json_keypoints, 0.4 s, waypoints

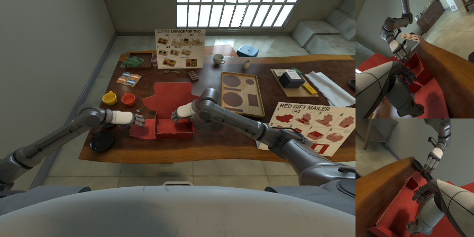R 510 -30 125, 16 0 -99, -4 100 0, 58, tips 13 15 134, 25 88 136, 6 88 135, -11 89 132. L 478 242 126, 24 -14 -96, -8 98 -17, 64, tips 12 -11 134, 25 -91 135, 7 -91 135, -11 -92 131. Base. Head 0 57. Camera 124 1 756, 54 0 -84, 0 -100 0
{"right": {"points": [490.6, -30.3, 243.1, 511.3, -68.7, 124.7, 508.2, 8.9, 124.5], "thumb": [12.7, 14.5, 133.8], "index": [24.8, 88.4, 136.2], "middle": [6.3, 88.4, 135.2], "ring": [-11.5, 89.4, 131.6]}, "left": {"points": [449.5, 258.7, 241.5, 474.9, 282.6, 119.3, 481.5, 200.5, 133.2], "thumb": [12.1, -11.1, 134.2], "index": [25.3, -91.0, 135.3], "middle": [6.8, -90.7, 135.5], "ring": [-11.0, -91.8, 131.5]}, "base": [0.0, 0.0, 0.000], "head": [0.000, 0.998]}

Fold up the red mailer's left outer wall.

{"right": {"points": [502.0, -26.6, 177.4, 522.4, -65.7, 59.1, 519.6, 13.0, 58.8], "thumb": [12.1, 13.7, 133.7], "index": [24.8, 88.7, 135.3], "middle": [6.4, 87.8, 135.2], "ring": [-11.5, 89.2, 131.6]}, "left": {"points": [428.7, 303.9, 185.8, 461.7, 324.8, 64.9, 468.0, 243.1, 81.3], "thumb": [11.8, -11.6, 134.1], "index": [25.3, -90.4, 135.3], "middle": [6.8, -90.4, 135.5], "ring": [-10.9, -91.2, 131.5]}, "base": [0.0, -0.2, -0.001], "head": [0.002, 0.997]}
